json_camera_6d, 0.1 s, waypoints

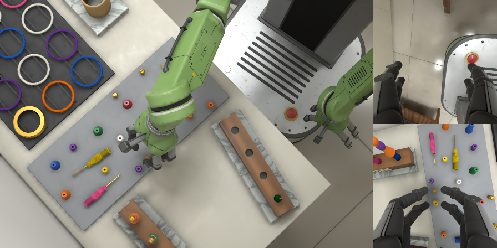R -84 56 1288, -22 38 90, -58 -79 20, 24, tips 18 -20 146, 18 20 146, -18 20 147, -18 -20 146. L 434 9 1768, 18 25 95, -79 -54 29, 126, tips 18 74 147, 18 -74 147, -18 -74 147, -18 74 147. Base. Camera 2146, 0 -14 -99
{"right": {"position": [-0.084, 0.056, 1.288], "rotation": [-0.787, 0.472, -0.398, -0.575, -0.794, 0.195], "gripper": 0.024, "thumb": [0.018, -0.020, 0.146], "index": [0.018, 0.020, 0.146], "middle": [-0.018, 0.020, 0.147], "ring": [-0.018, -0.020, 0.146]}, "left": {"position": [0.434, 0.009, 1.768], "rotation": [-0.584, 0.806, -0.097, -0.792, -0.539, 0.288], "gripper": 0.126, "thumb": [0.018, 0.074, 0.147], "index": [0.018, -0.074, 0.147], "middle": [-0.018, -0.074, 0.147], "ring": [-0.018, 0.074, 0.147]}, "base": [0.000, 0.000, 0.000]}

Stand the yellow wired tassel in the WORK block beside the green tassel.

{"right": {"position": [-0.147, 0.074, 1.291], "rotation": [-0.826, 0.498, -0.266, -0.548, -0.820, 0.166], "gripper": 0.024, "thumb": [0.018, -0.020, 0.146], "index": [0.018, 0.020, 0.146], "middle": [-0.018, 0.019, 0.147], "ring": [-0.018, -0.020, 0.147]}, "left": {"position": [0.434, 0.009, 1.768], "rotation": [-0.584, 0.806, -0.097, -0.792, -0.539, 0.288], "gripper": 0.126, "thumb": [0.018, 0.074, 0.147], "index": [0.018, -0.074, 0.147], "middle": [-0.018, -0.074, 0.147], "ring": [-0.018, 0.074, 0.147]}, "base": [0.000, 0.000, 0.000]}
